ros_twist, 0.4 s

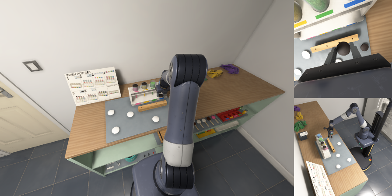R 565 -151 164, 26 0 -96, 1 -100 0, 44. Base. Head -17 46. Camera 18 130 744, 67 -20 -72, -28 -96 0

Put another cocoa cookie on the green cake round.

twist: {linear: {x: 0.163, y: 0.030, z: 0.155}, angular: {x: 0.00, y: 0.00, z: 0.00}}
gripper: {position: 0.041}
cmd_vel: {linear: {x: 0.000, y: 0.000}, angular: {z: 0.000}}
head: {pan: 0.00, tilt: 0.00}
